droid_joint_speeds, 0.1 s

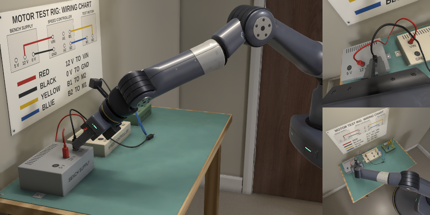R joints -19 71 36 -44 46 68, 816 137 85, 65 -32 -69, -43 -90 1, 11. Torso joints 463. Base. Camera 730 1176 524, -11 -94 -32, -99 12 -1

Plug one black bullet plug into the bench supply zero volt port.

[0.00, 0.00, 0.00, 0.00, 0.00, 0.00, 1.00, 0.000, 0.000, 0.000, 0.00]
